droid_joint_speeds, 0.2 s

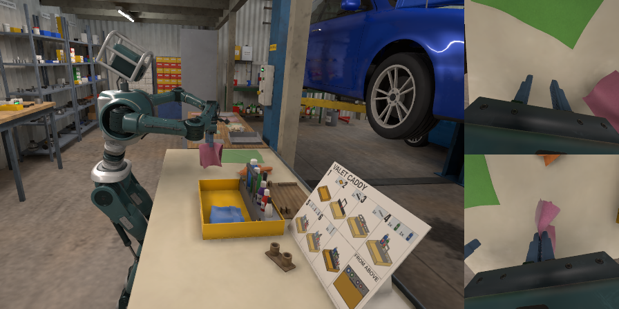R joints 84 12 -77 88 83 -102 74, 457 0 154, 0 0 -100, 0 -100 0, 3. L joints 100 45 -105 104 -84 80 -117, 455 196 115, 0 -1 -100, 10 -99 1, 36. Torso joints 407. Base. Camera 311 -1471 588, 17 93 -31, 99 -16 4

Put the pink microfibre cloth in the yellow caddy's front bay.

[0.00, -0.01, 0.00, -0.01, 0.00, 0.00, 0.00, 0.99, 0.00, 0.00, 0.00, 0.00, 0.00, 0.00, -0.01, 0.67, 0.000, 0.016, -0.076, 0.00]
